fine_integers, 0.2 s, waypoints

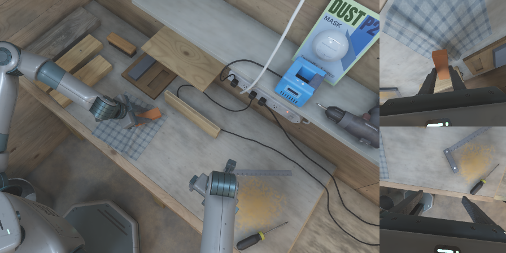R 495 -387 231, 0 0 -100, 0 -100 0, 128. L 641 32 96, 52 -21 -83, 47 88 7, 39. Base. Camera 318 -373 1193, 34 19 -92, 61 -79 6
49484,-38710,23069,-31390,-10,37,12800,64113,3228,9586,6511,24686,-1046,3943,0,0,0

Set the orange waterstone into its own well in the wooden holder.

49492,-38728,23070,-31403,-9,13,12800,68090,9391,9591,3066,25226,263,2965,-5,-6,-3
